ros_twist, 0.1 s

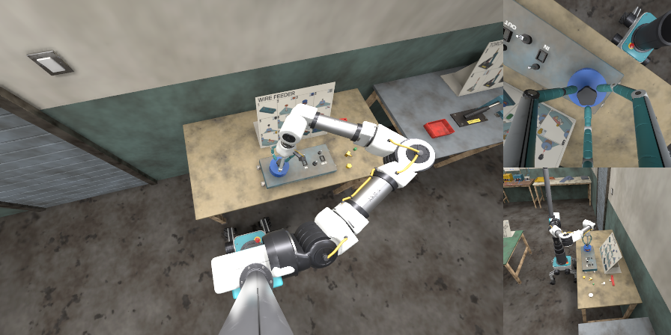R 421 -242 141, 0 0 -100, -5 100 0, 46, tips 0 -29 199, 27 13 199, -25 16 199. Base. Camera 117 -22 976, 35 -8 -93, -24 -97 0

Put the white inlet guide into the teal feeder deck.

twist: {linear: {x: 0.004, y: -0.001, z: 0.120}, angular: {x: 0.00, y: 0.00, z: 0.00}}
gripper: {position: 0.047}
thumb: {thumb_x: 0.000, thumb_y: 0.000, thumb_z: 0.000}
index: {index_x: 0.000, index_y: 0.000, index_z: 0.000}
middle: {middle_x: 0.000, middle_y: 0.000, middle_z: 0.000}
cmd_vel: {linear: {x: 0.000, y: 0.000}, angular: {z: 0.00}}
